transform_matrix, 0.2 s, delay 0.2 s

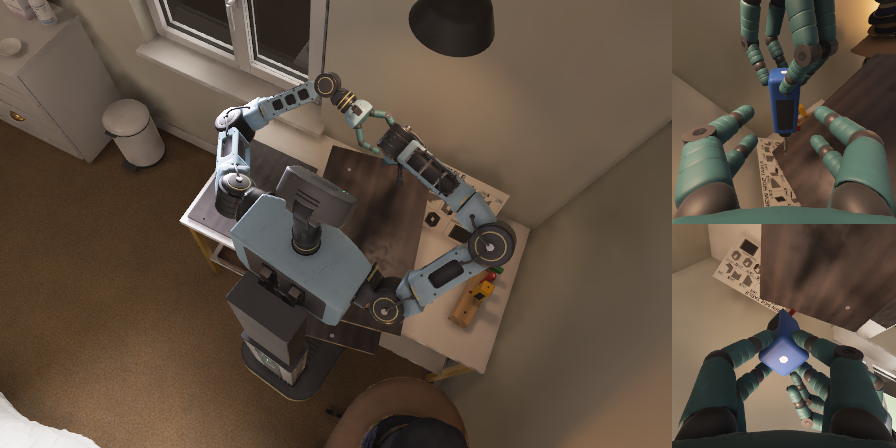R 438 -49 1437, 50 0 -87, -50 82 -28, 16, tips 19 -16 129, 19 16 130, -19 18 130, -19 -19 130. L 467 20 1418, -4 -95 -32, -84 20 -50, 62, tips 18 39 131, 19 -39 131, -19 -38 131, -19 39 131. Base. Camera -256 -200 2448, 37 16 -91, 56 -82 8
right matrix: -0.709 -0.501 0.497 0.438 -0.575 0.818 0.003 -0.049 -0.408 -0.283 -0.868 1.437; gripper: 0.016; thumb: 0.019 -0.016 0.129; index: 0.019 0.016 0.130; middle: -0.019 0.018 0.130; ring: -0.019 -0.019 0.130
left matrix: -0.536 -0.843 -0.041 0.467 -0.249 0.204 -0.947 0.020 0.807 -0.497 -0.319 1.418; gripper: 0.062; thumb: 0.018 0.039 0.131; index: 0.019 -0.039 0.131; middle: -0.019 -0.038 0.131; ring: -0.019 0.039 0.131
base: 0.000 0.000 0.000

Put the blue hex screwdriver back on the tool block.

right matrix: -0.700 -0.505 0.505 0.437 -0.571 0.820 0.029 -0.053 -0.429 -0.268 -0.862 1.442; gripper: 0.001; thumb: 0.018 0.007 0.117; index: 0.021 -0.024 0.102; middle: -0.017 -0.023 0.102; ring: -0.017 0.022 0.103
left matrix: -0.536 -0.843 -0.041 0.466 -0.250 0.204 -0.946 0.020 0.807 -0.497 -0.320 1.418; thumb: 0.018 0.040 0.131; middle: -0.019 -0.039 0.131; ring: -0.019 0.040 0.131
